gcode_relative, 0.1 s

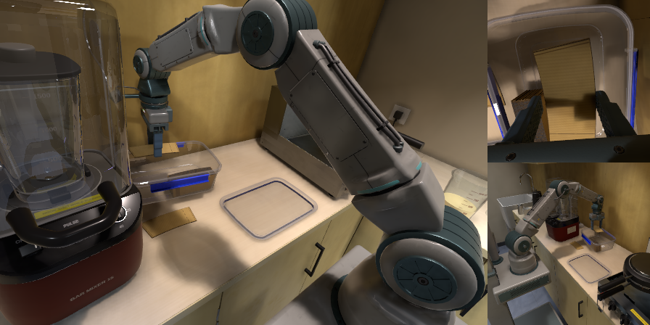R 689 112 128, 0 -1 -100, 98 -19 0, 60. Camera 60 392 504, 60 -62 -51, -64 -75 16

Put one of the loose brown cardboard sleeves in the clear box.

G91 G1 X0.1 Y0.1 Z-10.9 A0.0 B0.0 C0.0 S57.9
